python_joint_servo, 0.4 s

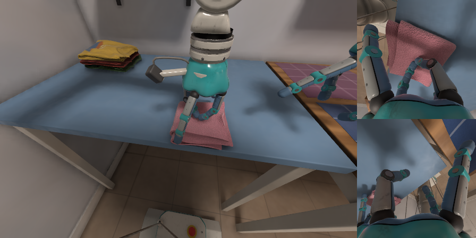R joints 58 64 -60 125 79 -89 -108, 370 -249 892, 1 1 -100, -100 2 -1, 41, tips 0 -27 123, 92 0 112, 0 27 123, -96 0 108. L joints 80 20 -84 98 78 -79 -21, 362 -5 838, 0 -1 -100, 43 90 -1, 0, tips 0 4 123, 87 0 116, 0 -5 123, -86 0 117. Torso joints 437. Base. Head 9 46. Camera 157 12 1030, 69 10 -72, 15 -99 0
right.servo_j([1.014, 1.116, -1.052, 2.174, 1.380, -1.550, -1.890])
right.gripper.move(0.041)
right.move_thumb(0.000, -0.027, 0.123)
right.move_index(0.092, 0.000, 0.112)
right.move_middle(0.000, 0.027, 0.123)
right.move_ring(-0.096, 0.000, 0.108)
left.servo_j([1.397, 0.350, -1.465, 1.709, 1.361, -1.386, -0.371])
left.gripper.move(0.000)
left.move_thumb(0.000, 0.004, 0.123)
left.move_index(0.087, 0.000, 0.116)
left.move_middle(0.000, -0.005, 0.123)
left.move_ring(-0.086, 0.000, 0.117)
torso.move(0.437)
base.move(0.000, 0.000, 0.000)
head.move(0.151, 0.801)

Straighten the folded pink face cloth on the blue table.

right.move_index(0.096, 0.000, 0.108)
left.servo_j([1.391, 0.346, -1.470, 1.703, 1.355, -1.381, -0.373])
left.move_thumb(0.000, 0.002, 0.121)
left.move_index(0.086, 0.000, 0.116)
left.move_middle(0.000, 0.000, 0.120)
left.move_ring(-0.091, 0.000, 0.114)
